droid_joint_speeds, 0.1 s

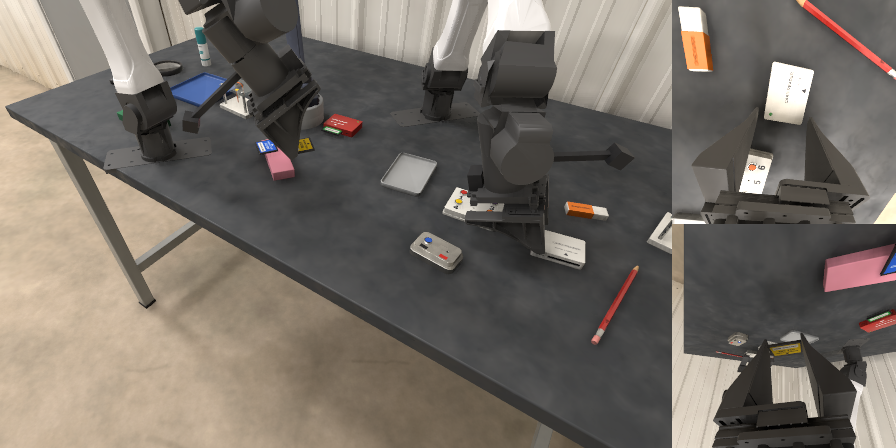R joints 42 -11 121 42 71 -44, 271 -75 105, 11 54 -83, -99 2 -11, 42. L joints 18 25 101 46 108 -114, 480 262 28, 21 25 -94, 76 -65 0, 64. Camera 804 -150 442, -70 20 -68, 27 96 0

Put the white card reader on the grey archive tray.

[0.00, 0.00, 0.00, 0.00, 0.00, 0.00, 0.57, 0.00, 0.05, 0.07, -0.11, 0.00, 0.00, 0.15]
